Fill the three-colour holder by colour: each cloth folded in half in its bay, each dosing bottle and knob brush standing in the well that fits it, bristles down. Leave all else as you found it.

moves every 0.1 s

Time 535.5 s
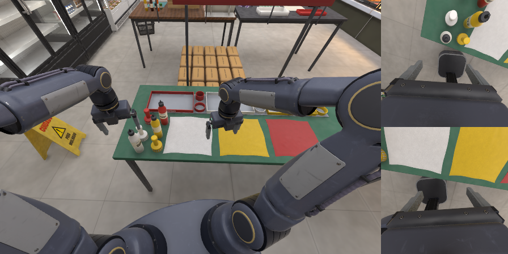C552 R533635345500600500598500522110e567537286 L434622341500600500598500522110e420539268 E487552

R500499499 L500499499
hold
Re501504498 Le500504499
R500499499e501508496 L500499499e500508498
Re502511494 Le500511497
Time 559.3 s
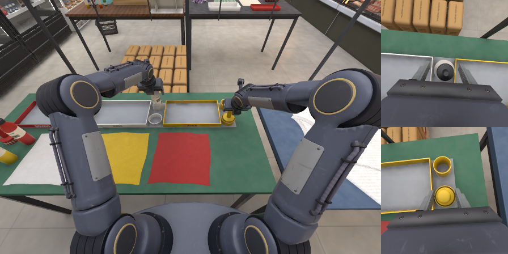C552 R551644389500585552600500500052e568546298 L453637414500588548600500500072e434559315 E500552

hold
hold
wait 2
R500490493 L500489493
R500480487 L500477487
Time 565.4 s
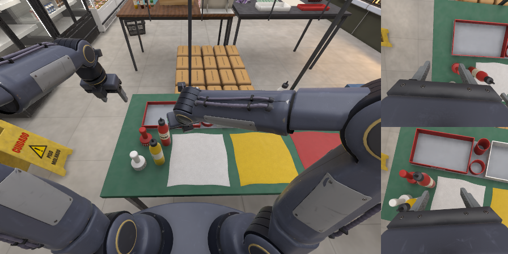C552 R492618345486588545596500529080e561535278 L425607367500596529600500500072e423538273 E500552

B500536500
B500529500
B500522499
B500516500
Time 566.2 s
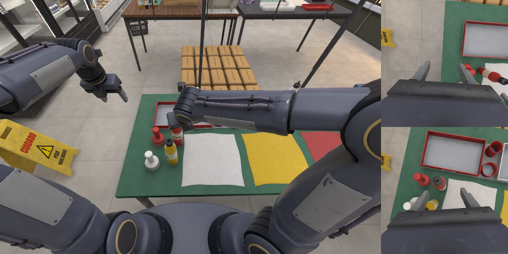C552 R492618345486588545596500529080e559535278 L425607367500596529600500500072e420538273 E500552

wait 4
R500499499
hold
hold
hold
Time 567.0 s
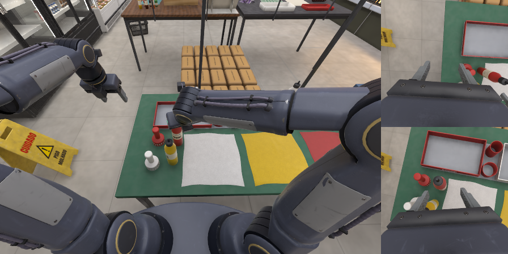C552 R491618345486588545596500530080e559535278 L425607367500596529600500500072e420538273 E500552

R494506500500499500500
R487514502
R486525508500499501500
R490533514
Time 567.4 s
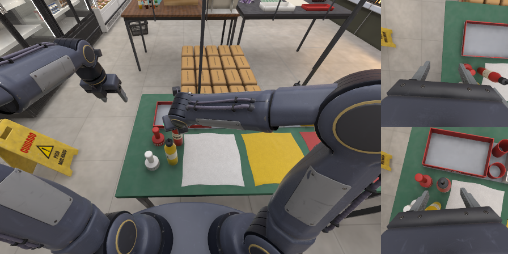C552 R487626348485588545595500531080e554536282 L425607367500596529600500500072e420538273 E500552

R494534516
R496529515501500500500
R497520511
R498515507
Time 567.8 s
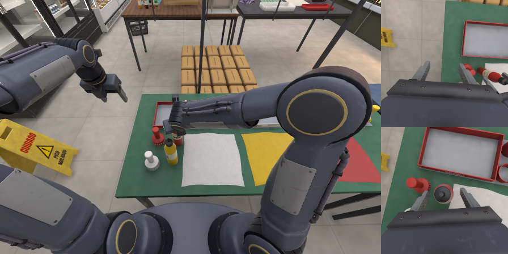C552 R485637354485588546595500531080e546539290 L425607367500596529600500500072e420538273 E500552

R499507503
hold
hold
R501500499
R501500499500500500462
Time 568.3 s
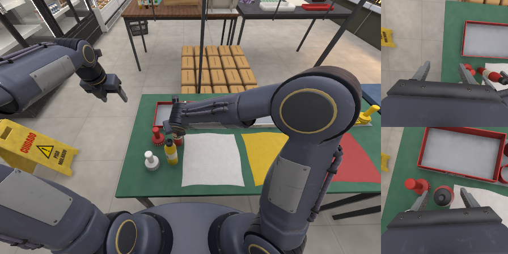C552 R485639354485588546595500531080e545540291 L425607367500596529600500500072e420538273 E500552

hold
hold
hold
hold
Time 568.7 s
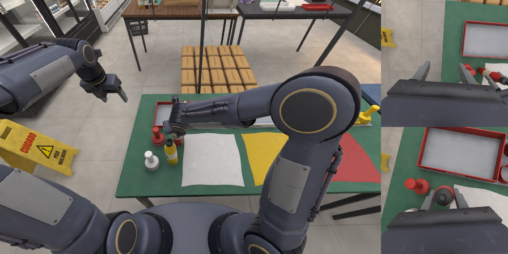C552 R485639354485588546595500531046e545540291 L425607367500596529600500500072e420538273 E500552

hold
R501497499 L502500498500500500488
R501487499 L506503491500501500500
R501474500 L512507483500503500500
R505462504 L519512473500505500500
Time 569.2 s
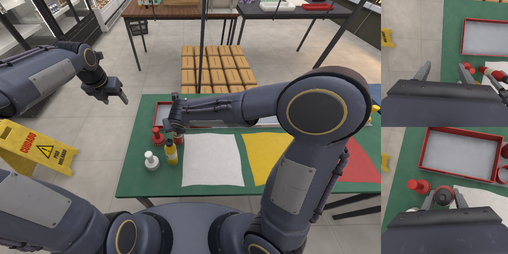C552 R485634354485588546595500531045e547539290 L427608364501596529600500498061e421538270 E500552

R511456511500501500500 L524516466499506500500
R523465524500504500500 L527518462498506501500
R533482534500505500500 L528519462499507501500
R538493540500506500500 L529520461499507500500
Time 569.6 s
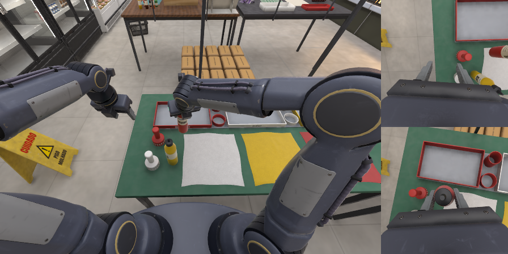C552 R493621364487588546596500527045e554538289 L437616350503596528599501489060e421536260 E500552

R540496542501506500500 L529520460498507500500
R539498541501507500500 L528519460498507500500
R539499541501507500500 L527519461499506500500
R539498542501506500500 L526519462499506500500
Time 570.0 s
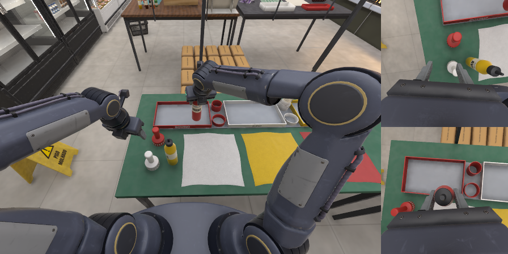C552 R509620381492588547598500517045e558542295 L449625333505596526598501479060e420536251 E500552

R539498541500506500500 L524517466499506500500
R539497541500506500500 L519513473499505500500
R538498540501506500500 L513509481499503500500
R537498539501506500500 L507504489499502499500
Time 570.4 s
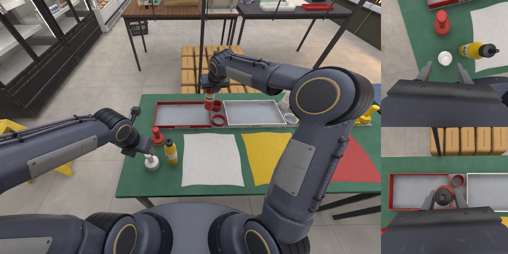C552 R526620399496588547600500509045e561547303 L457631322506597524596501473060e420536247 E500552

R535498536501506500500 L503501496
R529497530501505500500
R521498521501503500500
R510498510
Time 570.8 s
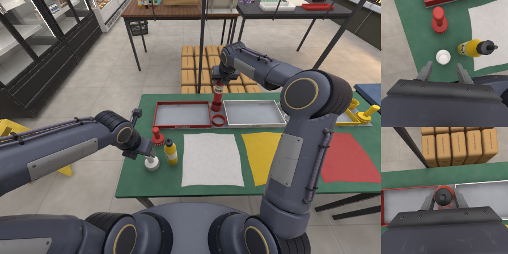C552 R538620412499588548600500502045e562553310 L458631321507597524596500472060e420536247 E500552

R503498502500501500500
hold
hold
hold
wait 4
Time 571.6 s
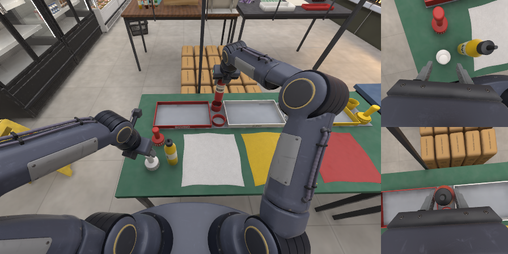C552 R539619413499588548600500501045e562554311 L458631321507597524596500472060e420536247 E500552

R499507498 L501509501
R498515498 L501519503
R498518499 L501526505
R499515499 L502527506
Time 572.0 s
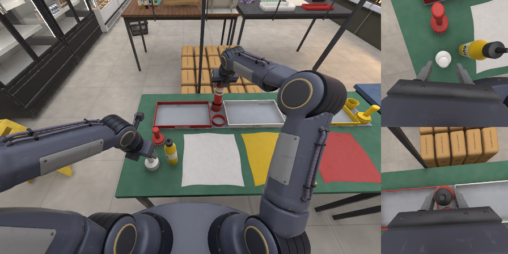C552 R538625413499588548600500501045e562555312 L458638323507597524596500472060e420536254 E500552

R500513498 L502523504
R500513498 L501517503
R500515498 L500509501
R500517499 L500503500
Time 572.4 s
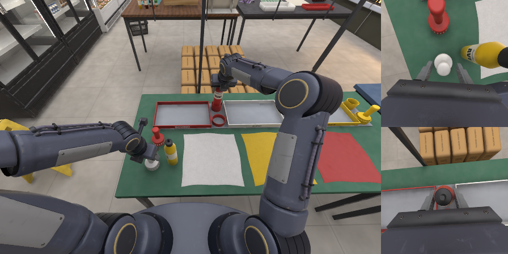C552 R538631412499588548600500501045e561556313 L458646324507597524596500472060e421536262 E500552

R500517499e503507506
R500514499
R500508499
hold
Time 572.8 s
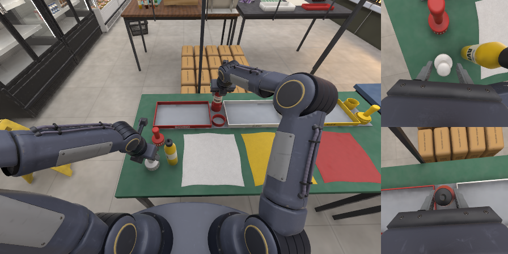C552 R538637413499588548600500501045e562558315 L458646324507597524596500472060e421536262 E500552

hold
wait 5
R500499499500500500527 L500499499500500500465
hold
hold
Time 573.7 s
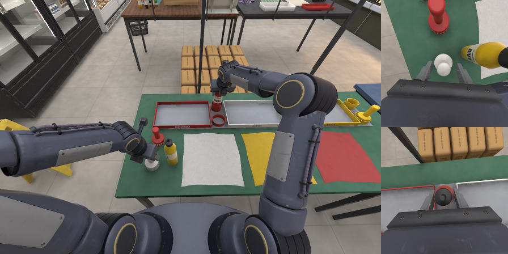C552 R538637413499588548600500501053e562558315 L458645324507597524596500472060e421536262 E500552

hold
hold
hold
hold
hold
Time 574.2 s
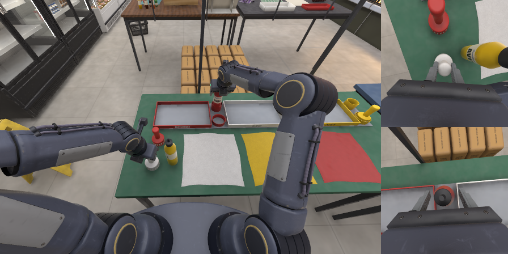C552 R538637413499588548600500501072e562558315 L458645324507597524596499472031e421536262 E500552

R500493495 L500494499
R500482490 L500485499
R500469483 L495474499501499501500
R500458476 L486466499500498500500
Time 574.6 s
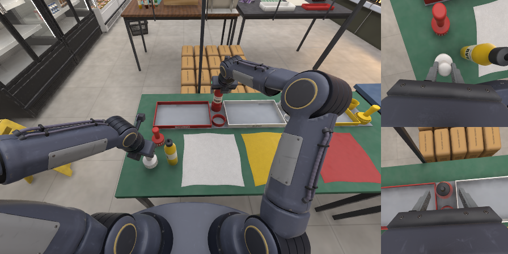C552 R538629408499588548600500501072e563554310 L457638324506597524596500473031e421536257 E500552

R500455469500499500528 L474470499500496500500
R499457462500498500500 L460482500500494500500
R495469455500497500500 L452493499500492500500
R491484448500495500500 L449498499500492500500
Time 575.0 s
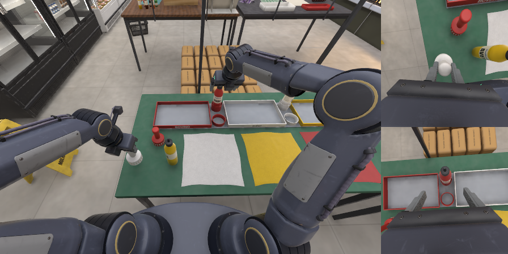C552 R536613391498588548600500505100e567543295 L440631324505597524598499482031e421536244 E500552

R486495445500494500500 L451499499500492501500
R481499445499494500500 L453499500500493501500
R475500446499494500500 L459500499500494501500
R473500448499494500500 L470500499500495501500
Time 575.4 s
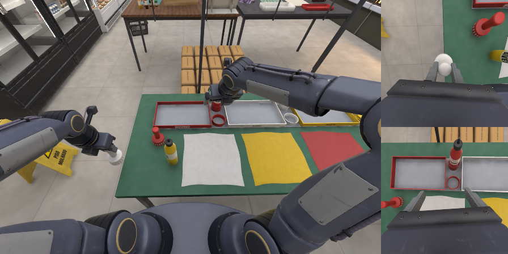C552 R528613369493588548599500514100e570537279 L422632325503597524600500491031e422536242 E500552

R471500448500494500500 L482499499
R470500449500494500500 L492499499
R468500449500494500500 L498499499501499500500
R468499450499495500500
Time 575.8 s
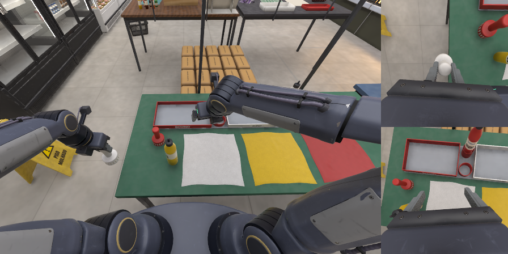C552 R515613348490587548598500522100e572535268 L418632325502597525600500493031e423536242 E500552

R468499451499495500500 L501499499
R467500450499494500500
R466501451500494500500
R465502452500493501500
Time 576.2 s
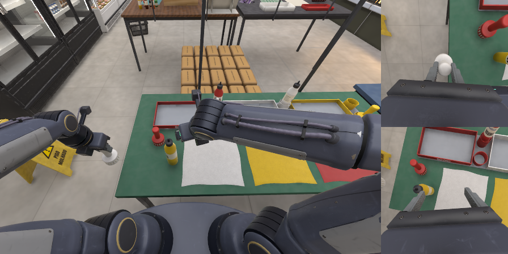C552 R500613328486587547595500530100e572534264 L418631325502597525600500493031e423536242 E500552

R463504458499492500500
R460508466499490500500
R465511483500490500500
R478511504500492501500
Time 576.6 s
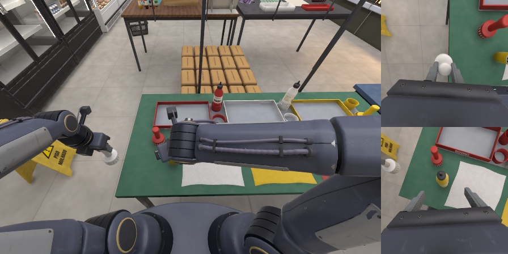C552 R486617317480588544591499542100e566533268 L418632325502597525600500493031e423536242 E500552

R490508513500495501500
R498504509
R501501501500499500500
hold
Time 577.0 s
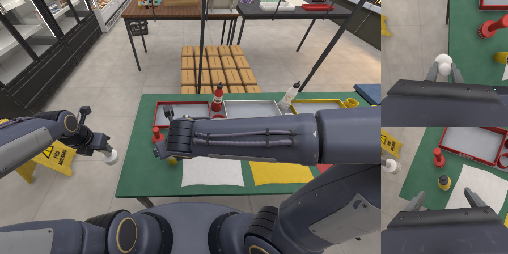C552 R484619320478588543589500545100e564534272 L418632325502597525600500493031e423536242 E500552

R501499499
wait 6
R501500500
hold
hold
hold
R499508503
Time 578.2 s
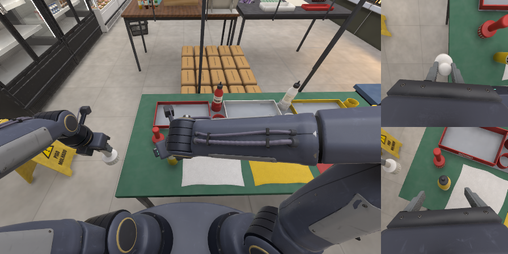C552 R484619320478588543589500545100e564534272 L418632325502597525600500493031e423536242 E500552

R496517507
R493527512
R492531515
R493530514
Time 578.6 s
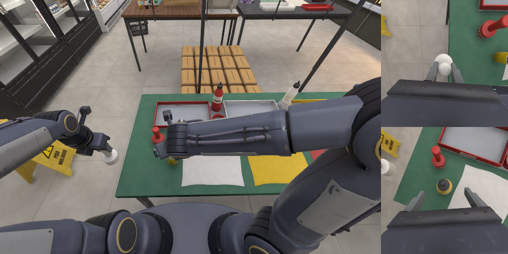C552 R482629325479588543589500545100e556535279 L418632325502597525600500493031e423536242 E500552

R494526512
R495520509
R496514506
R499507503
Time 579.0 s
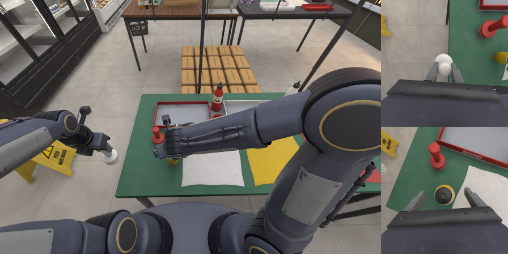C552 R479638329479588543589500545100e549536284 L418632325502597525600500493031e423536242 E500552

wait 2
R501499499
R501499499500500500460
R501499499500500500460
R501499499500500500460
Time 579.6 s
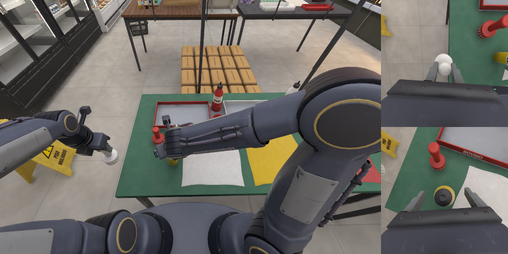C552 R479638330478588543589500545100e548537285 L418632325502597525600500493031e423536242 E500552

hold
R500499499500500500460
R500499499500500500462
hold
